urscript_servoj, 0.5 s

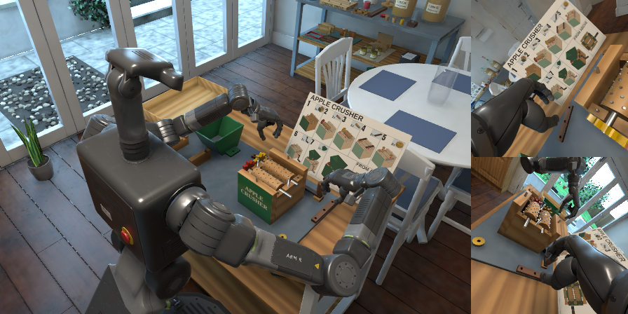R joints 49 42 -32 76 99 -82 -66, 518 -237 148, 7 22 -97, 13 97 23, 31, tips 15 24 124, 24 70 125, 6 70 125, -10 40 66, -21 39 60. L joints 52 21 -37 92 36 -80 15, 582 96 177, 9 -2 -100, -90 42 -9, 31, tips 15 -24 124, 23 -70 125, 6 -70 125, -10 -40 66, -21 -39 60. Torso joints 324. Base. Camera -295 -637 1035, 53 55 -65, 72 -69 0
servoj([0.8551, 0.7378, -0.5640, 1.3343, 1.7238, -1.4352, -1.1575]) # right
rq_move(171) # right
set_thumb([0.015, 0.024, 0.124]) # right
set_index([0.024, 0.070, 0.125]) # right
set_middle([0.006, 0.070, 0.125]) # right
set_ring([-0.010, 0.040, 0.066]) # right
set_little([-0.021, 0.039, 0.060]) # right
servoj([0.9105, 0.3598, -0.6509, 1.6094, 0.6280, -1.3986, 0.2556]) # left
rq_move(171) # left
set_thumb([0.015, -0.024, 0.124]) # left
set_index([0.023, -0.070, 0.125]) # left
set_middle([0.006, -0.070, 0.125]) # left
set_ring([-0.010, -0.040, 0.066]) # left
set_little([-0.021, -0.039, 0.060]) # left
set_torso([0.324])
set_base([0.000, 0.000, 0.0000])

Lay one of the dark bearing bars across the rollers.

servoj([1.0131, 0.5668, -0.7207, 1.0944, 1.5766, -1.5294, -1.2726]) # right
rq_move(172) # right
set_thumb([0.015, 0.024, 0.125]) # right
servoj([0.8352, 0.2949, -0.6427, 1.5336, 0.3625, -1.4199, 0.5994]) # left
set_thumb([0.015, -0.023, 0.124]) # left
set_base([0.000, 0.000, -0.0001])
